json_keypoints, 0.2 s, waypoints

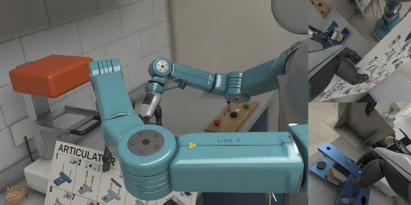R 500 -252 1046, -3 1 -100, 37 93 0, 44, tips 15 17 124, 24 76 125, 6 77 125. L 501 88 1144, 25 51 -82, 25 78 57, 37, tips 15 -22 124, 24 -71 126, 7 -75 124. Base. Camera 186 762 1600, 26 -89 -38, -97 -24 -11
{"right": {"points": [503.9, -253.4, 1165.8, 488.5, -281.6, 1045.8, 512.2, -221.8, 1045.9], "thumb": [15.0, 17.3, 124.1], "index": [23.6, 76.5, 125.2], "middle": [6.2, 76.8, 125.2]}, "left": {"points": [470.8, 26.3, 1242.7, 508.3, 110.1, 1160.4, 494.3, 65.7, 1128.3], "thumb": [15.3, -21.5, 124.2], "index": [24.0, -71.3, 125.7], "middle": [6.7, -74.9, 124.4]}, "base": [0.0, 0.0, 0.000]}

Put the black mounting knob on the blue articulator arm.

{"right": {"points": [503.0, -253.0, 1184.2, 488.4, -281.7, 1064.1, 512.3, -221.7, 1064.3], "thumb": [14.2, 16.9, 124.1], "index": [23.6, 76.6, 125.2], "middle": [6.2, 76.9, 125.2]}, "left": {"points": [468.0, 16.6, 1261.3, 505.5, 100.4, 1178.9, 491.3, 55.4, 1146.6], "thumb": [14.7, -21.3, 124.2], "index": [23.7, -72.3, 125.7], "middle": [6.3, -73.1, 124.5]}}
